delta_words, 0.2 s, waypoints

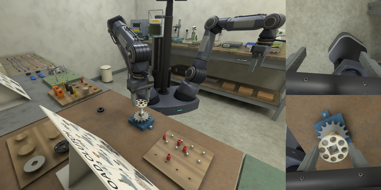R -14 339 533, 0 100 0, -86 0 -51, 60. L 620 242 724, 0 100 0, -79 0 -61, 110. Base. Camera 464, -1 49 87, 100 1 0

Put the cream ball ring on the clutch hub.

R down 1 tipright 1 close 6 L right 0 B500500500
